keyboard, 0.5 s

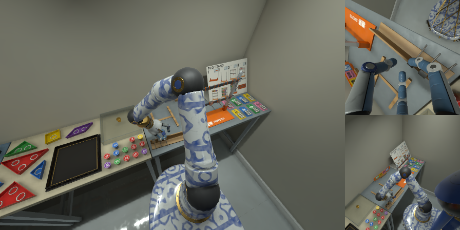R -45 651 436, 52 83 20, -79 55 -25, 30, tips 0 -23 146, 20 12 147, -20 11 146. Base. Head -22 48. Camera 738, 0 74 67, 100 0 0

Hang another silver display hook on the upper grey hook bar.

> d1 f20 s3 l1
